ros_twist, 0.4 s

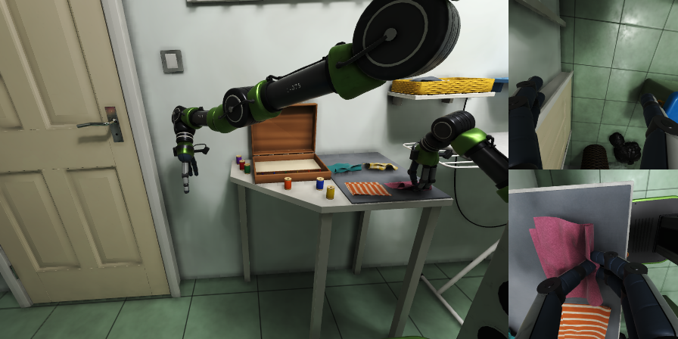R 387 -115 807, 0 0 -100, -100 -1 0, 0, tips 0 -5 146, 12 5 147, -12 4 148. L 529 682 818, 0 0 -100, -100 0 0, 126, tips 0 75 145, 12 -74 147, -12 -74 147. Base. Camera -313 480 1200, 92 -5 -39, -7 -100 -4

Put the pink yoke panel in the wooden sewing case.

right_twist: {linear: {x: 0.029, y: 0.002, z: 0.073}, angular: {x: 0.00, y: 0.00, z: -0.02}}
right_gripper: {position: 0.000}
right_thumb: {thumb_x: 0.000, thumb_y: 0.000, thumb_z: 0.000}
right_index: {index_x: 0.000, index_y: 0.000, index_z: 0.000}
right_middle: {middle_x: 0.000, middle_y: 0.000, middle_z: 0.000}
left_twist: {linear: {x: 0.000, y: 0.000, z: 0.000}, angular: {x: 0.00, y: 0.00, z: 0.00}}
left_gripper: {position: 0.126}
left_thumb: {thumb_x: 0.000, thumb_y: 0.000, thumb_z: 0.000}
left_index: {index_x: 0.000, index_y: 0.000, index_z: 0.000}
left_middle: {middle_x: 0.000, middle_y: 0.000, middle_z: 0.000}
cmd_vel: {linear: {x: 0.000, y: 0.000}, angular: {z: 0.000}}
